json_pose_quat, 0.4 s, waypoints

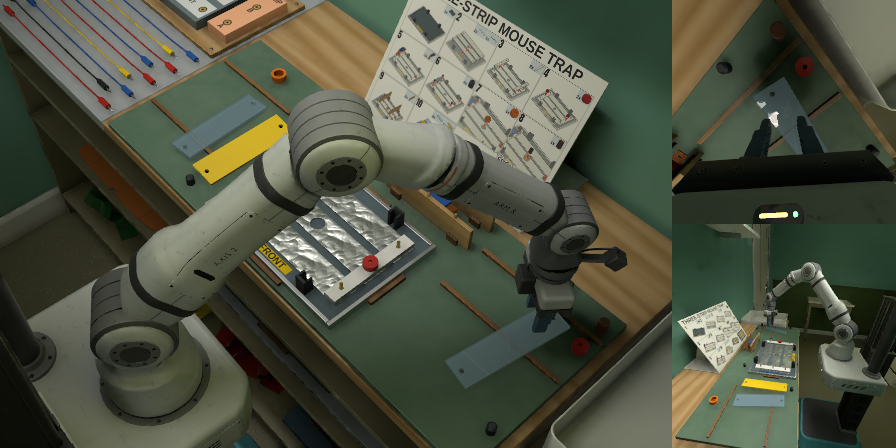R 568 -300 72, 0 0 -100, -59 -81 0, 35. Base. Camera -121 -663 1181, 39 49 -78, 77 -63 -1
{"arm": {"position": [0.568, -0.300, 0.072], "rotation": [0.000, -0.951, 0.309, 0.000], "gripper": 0.035}, "base": [0.000, 0.000, 0.000]}

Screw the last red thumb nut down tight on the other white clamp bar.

{"arm": {"position": [0.602, -0.364, 0.061], "rotation": [0.002, -0.996, 0.087, 0.001]}}
